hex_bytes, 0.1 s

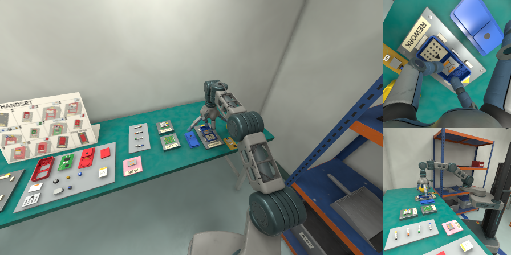R 103 586 650, 0 100 0, -34 0 94, 28, tips 0 -23 158, 124 0 138, 0 23 157, -124 0 138. Camera 649, 0 67 74, 100 0 0

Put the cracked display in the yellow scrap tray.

7F980780180780D7E0D2B800800800800800800800800800800800800
